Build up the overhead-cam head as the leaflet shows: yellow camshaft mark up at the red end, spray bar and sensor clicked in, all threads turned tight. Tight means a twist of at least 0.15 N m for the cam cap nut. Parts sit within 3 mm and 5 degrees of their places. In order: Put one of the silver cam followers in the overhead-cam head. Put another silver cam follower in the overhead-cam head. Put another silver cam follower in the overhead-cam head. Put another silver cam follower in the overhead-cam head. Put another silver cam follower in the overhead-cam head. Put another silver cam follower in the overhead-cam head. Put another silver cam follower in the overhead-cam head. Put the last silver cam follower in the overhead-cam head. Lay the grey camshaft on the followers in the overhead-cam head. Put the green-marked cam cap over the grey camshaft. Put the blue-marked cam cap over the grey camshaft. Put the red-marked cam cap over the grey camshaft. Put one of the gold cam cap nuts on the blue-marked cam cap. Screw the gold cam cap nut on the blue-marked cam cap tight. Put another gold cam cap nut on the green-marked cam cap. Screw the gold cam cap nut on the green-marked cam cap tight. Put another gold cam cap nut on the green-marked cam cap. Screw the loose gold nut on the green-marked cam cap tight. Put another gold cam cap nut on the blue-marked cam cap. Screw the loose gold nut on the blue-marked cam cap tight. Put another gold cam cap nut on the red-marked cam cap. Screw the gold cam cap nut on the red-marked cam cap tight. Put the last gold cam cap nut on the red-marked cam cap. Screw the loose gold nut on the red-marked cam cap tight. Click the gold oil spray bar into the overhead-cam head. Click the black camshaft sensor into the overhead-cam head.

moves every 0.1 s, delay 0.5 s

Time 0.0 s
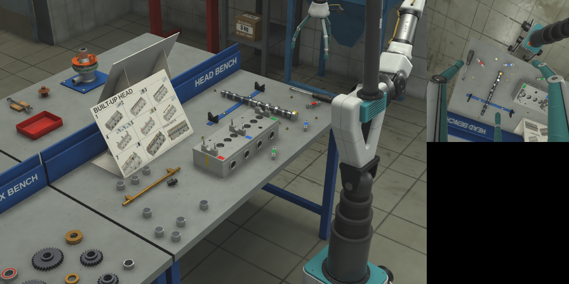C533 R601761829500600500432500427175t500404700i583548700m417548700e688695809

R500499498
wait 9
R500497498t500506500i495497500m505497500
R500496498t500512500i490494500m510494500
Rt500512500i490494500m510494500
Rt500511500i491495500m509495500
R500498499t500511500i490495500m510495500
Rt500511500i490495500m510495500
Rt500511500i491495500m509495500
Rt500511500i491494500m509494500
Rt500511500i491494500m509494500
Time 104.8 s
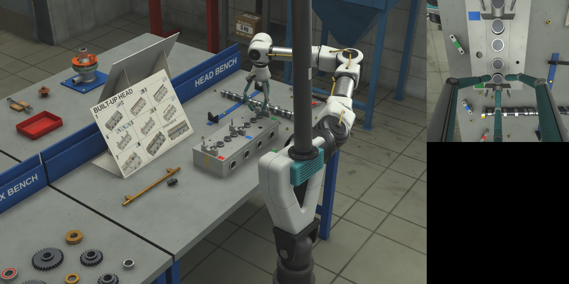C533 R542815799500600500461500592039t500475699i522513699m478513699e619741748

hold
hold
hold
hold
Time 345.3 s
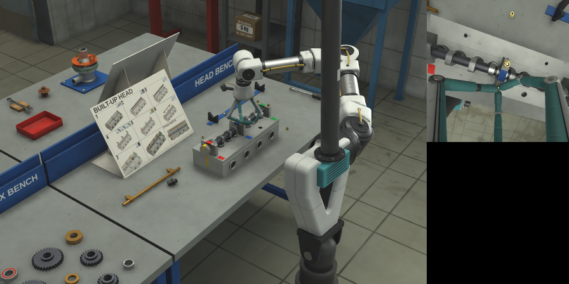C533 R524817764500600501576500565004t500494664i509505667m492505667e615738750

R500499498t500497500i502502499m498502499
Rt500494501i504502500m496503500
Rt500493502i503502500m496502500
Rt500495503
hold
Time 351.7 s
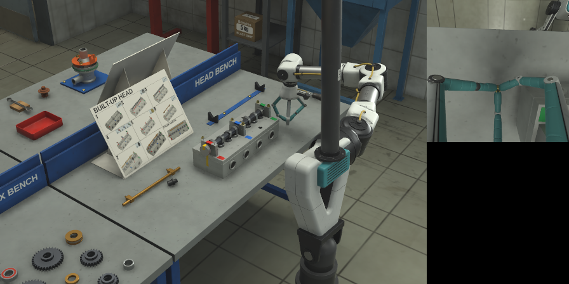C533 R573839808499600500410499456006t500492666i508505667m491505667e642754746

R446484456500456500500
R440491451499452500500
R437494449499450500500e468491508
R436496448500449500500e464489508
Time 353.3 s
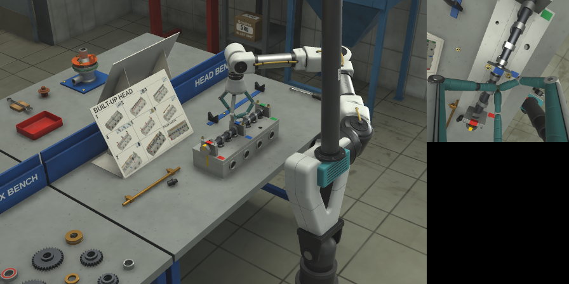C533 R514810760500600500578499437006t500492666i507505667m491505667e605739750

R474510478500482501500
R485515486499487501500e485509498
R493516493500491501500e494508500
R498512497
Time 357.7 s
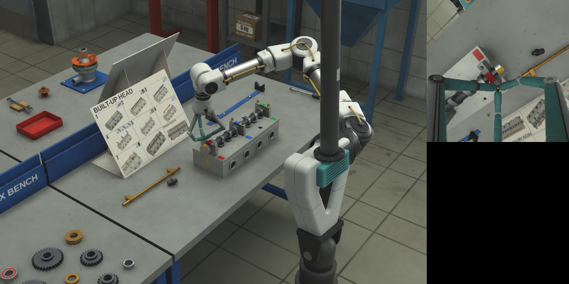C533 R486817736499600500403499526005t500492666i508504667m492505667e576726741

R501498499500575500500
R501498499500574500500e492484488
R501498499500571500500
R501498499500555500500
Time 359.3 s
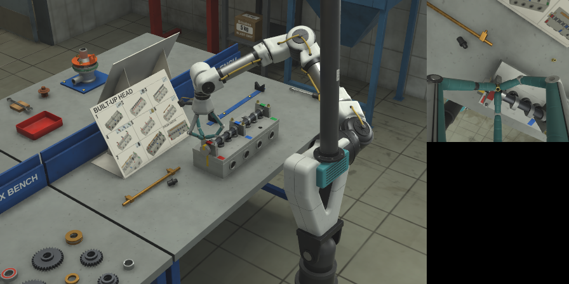C533 R486817736500600500553500585011t500489666i510506668m489506667e573714734

R500498498500422500500e504516508
R501499498500422500500
R500499499500422500500e503516507
R500499499500423500500
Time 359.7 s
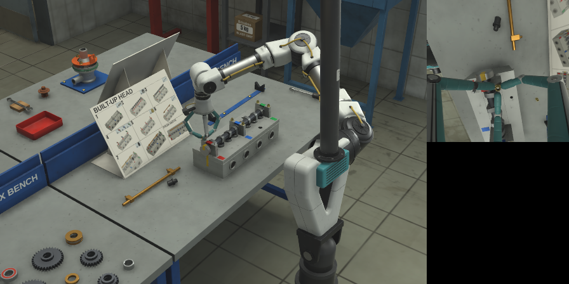C533 R486817736500600500482500598015t500487666i512506668m488507667e575720738

R500499499500423500500e501516506
R500499499500422500500
R500498499500422500500e502514505
R500499499500422500500
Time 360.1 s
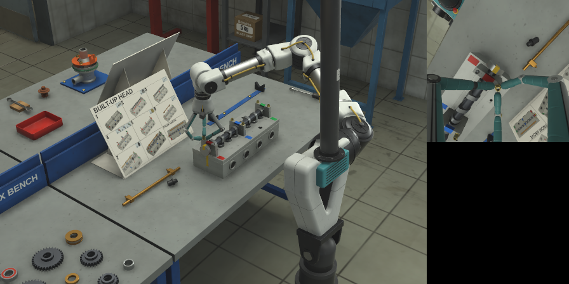C533 R486817736500600500408500540016t500486667i513507668m488507667e576725741

R500499498501422500500e500511503
R500500498501422500500
R500499499500422500500e500511503
R500498498500423500500
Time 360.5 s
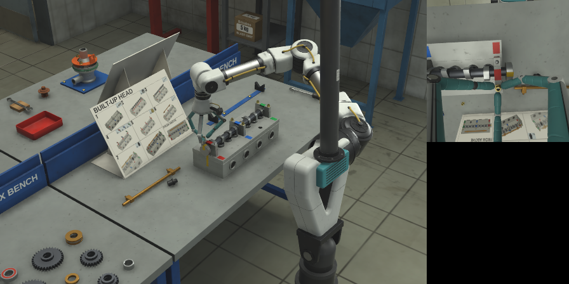C533 R486817736500600500406500466016t500486667i513507668m488507667e577730743

R500498498500423500500e501511503
R500498498500422500500
R500499499500426500500t500503500i497499500m502499500e500509502
R500499499500445500500t500505500i495498500m504498500
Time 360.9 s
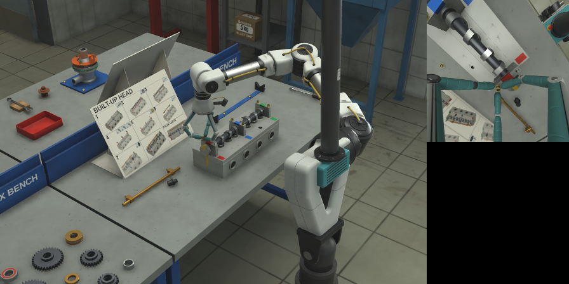C533 R486817736500600500475500403016t500486667i513507668m488507667e577734744

R501499499500468500500t500505500m504498500
Rt500505500i495497499m504498500
Rt500501500i499499500m501500500
Rt500504497i496497497m504498497
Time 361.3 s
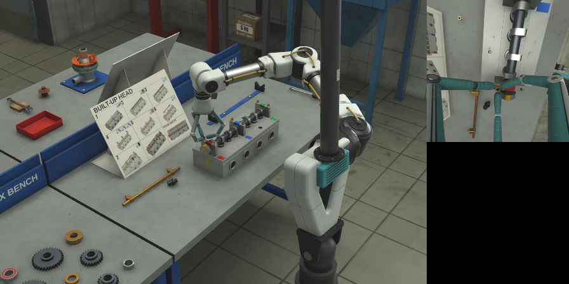C533 R486817736500600499548499413016t500486667i513507668m488507667e577738745

R500499498t500507494i492495494m509495494
Rt500510493i489494492m512494492
Rt500509495m511494494
R500499498501513501500t500505498i489494493
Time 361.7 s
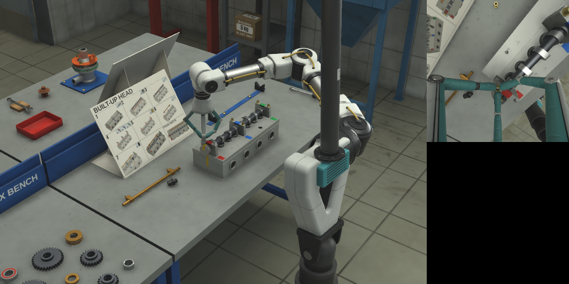C533 R486817736501600499589499454007t500490668i508505668m491505668e577739745

R500499498500535500500m511494493e501498500
R500499499500557500500
R500499499500570500500e500491498
R500499499500575500500
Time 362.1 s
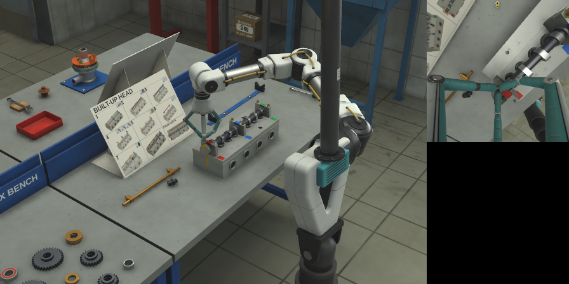C533 R486817736501600499589499455004t500493664i507504667m491505667e577739745

R500499499500576500500e500490498
R500499499500577500500
R500499499500577500500t500504499e498490497
R500499499500577500500
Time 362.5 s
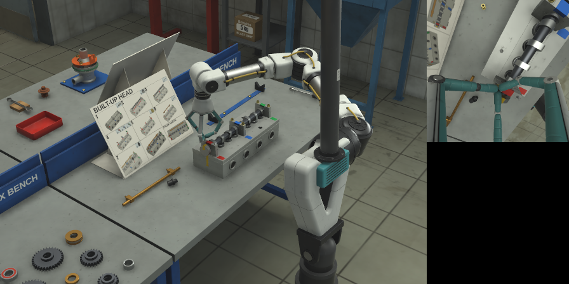C533 R486817736500600499578500438004t500493664i507504667m491505667e577738745

R500499499500577500500e499488496
R500500499500578500500
R500500499500578500500e498487495
R500500499500578500500t500504499i488494492m512494492
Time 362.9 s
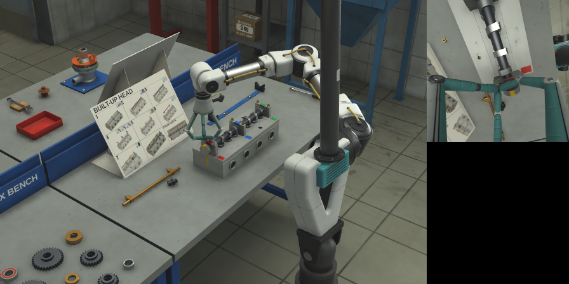C533 R486817736500600499497499400004t500494664i507505667m492505667e578735745

R500500499499577500500e498488495
R500500499500577500500
R501500499500577500500e498487494
R501500499500577500500
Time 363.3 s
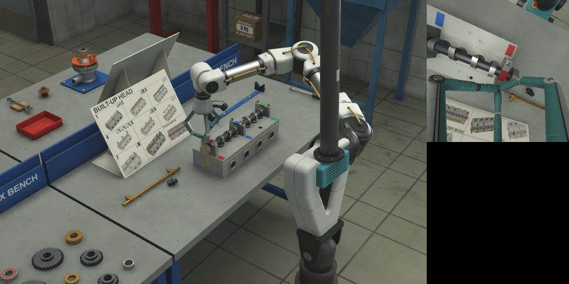C533 R486817736499600500422500437004t500493665i507504667m492505667e577731743

R501500499500577500500e498486493
R501500499500577500500t500503501
R501500499500577500500e496484491
R501500499500578500500
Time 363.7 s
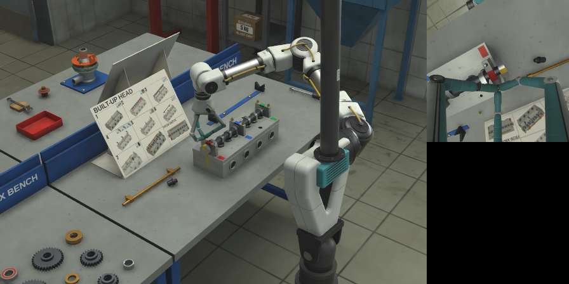C533 R486817736500600500402500518004t500493665i507505667m492505667e576727741

R501500499500578500500e494483489
R501501499500578500500t500503499i487495491m513495491
R501501499501577500500e493482487
R501501499501566500500
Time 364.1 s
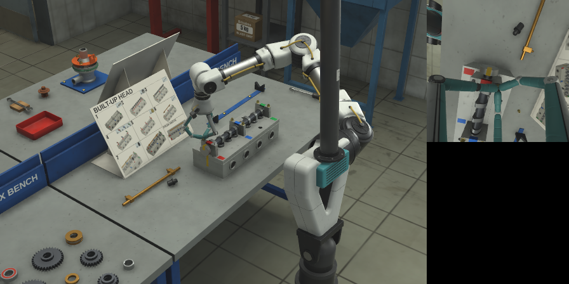C533 R486817736500600500450500586004t500494665i507505667m492505667e575722739

R501500498501547500500
R501500498500527500500t500502500i493497496m507497496
R501500498500511500500t500500501i500500501m501500500
R501500498500490500500t500499500i501500500m499500500
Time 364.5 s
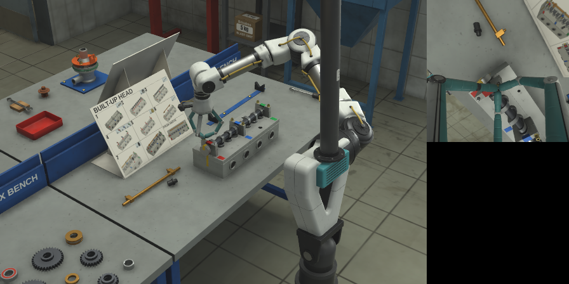C533 R486816736501600500533500594004t500493666i507505667m492505667e574716735

R500501498500464500500t500498500i502501500m498501500e502512508
R500501498500442500500t500497500i502502500m497502500
R500500498500429500500t500496500i503502500m497502500e506519513
R501500499500423500500t500496500i503502500
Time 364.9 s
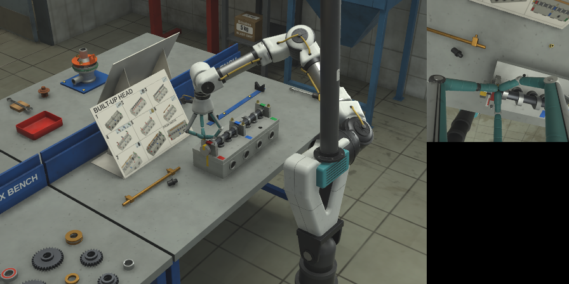C533 R486816736500600500581500559004t500493666i507505667m492505666e572712732

R501499499500422500500t500497500i502501500e506519512
R500498499500422500500
R500498498500422500500t500499501e504518510
R500499498500422500500t500499502m500500501
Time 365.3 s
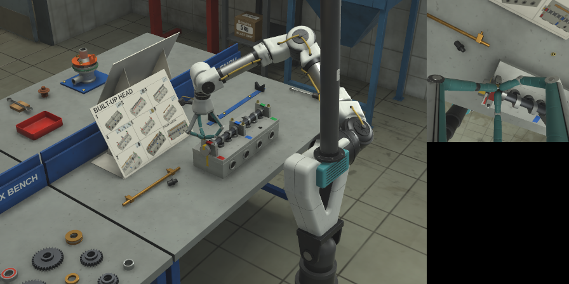C533 R486817736500600500569500572007t500492665i509505667m491505667e573714734

R500499499500423500500e504518509
R500499499500423500500m499500501
R500499499500423500500i501500500e503516507
R500499498500422500500
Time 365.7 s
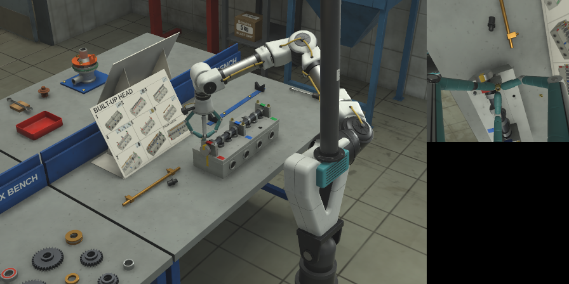C533 R486817736500600500493500600014t500487665i512507667m488507667e575720738

R500499498500422500500e502513505
R500499498500422500500
R500499499500422500500
R500499499500422500500e501515505
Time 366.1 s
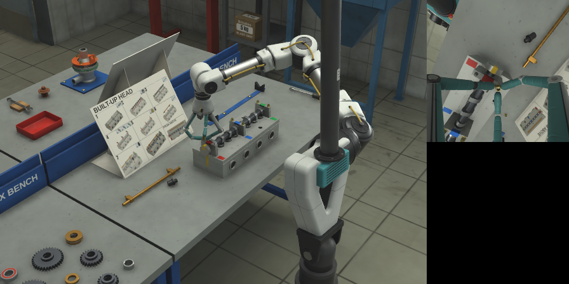C533 R486817736500600500419500559015t500486667i512507667m488507667e576725741

R500499499500422500500
R500498498500422500500e500511503
R500499498500423500500
R500499499500423500500e501510503
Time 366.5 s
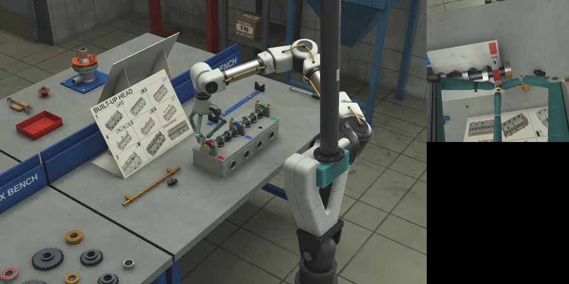C533 R486817736500600500406500466016t500486667i512507667m487507668e577730743

R500500499500423500500
R500499499500422501500e501511503
R500498498500422501500
R500498498500434501500t500505500i496498500m505498500
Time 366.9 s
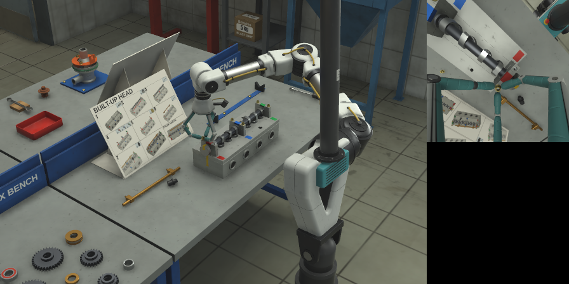C533 R486817736500600499465499406016t500486667i513507667m487507668e577734744

R500499498501457500500e499505501
R500499499501478500500t500505500i496498500m505498500
Rt500499500i496498500m501500500
Rt500501499i500499500m501499499
